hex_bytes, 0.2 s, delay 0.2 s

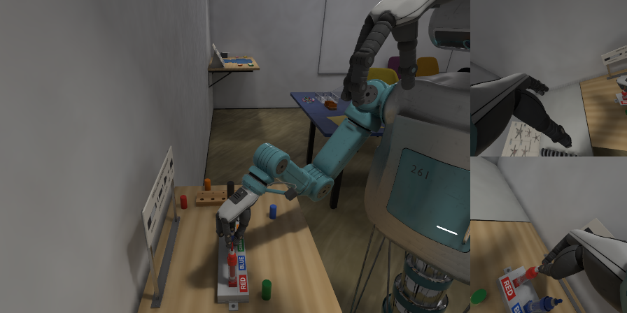R -12 496 559, -8 99 -8, -86 -11 -50, 0, tips 16 37 125, 16 54 126, 7 45 65. L 189 82 382, 0 100 0, 85 0 53, 96, tips 15 12 123, 21 -106 124, 4 -106 125. Base. Camera 1465, 0 43 90, 100 1 0

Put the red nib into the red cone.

8007FF80C800800800FFF800800800800800800800800800800800800800800800000800800800800800800800800800800800800
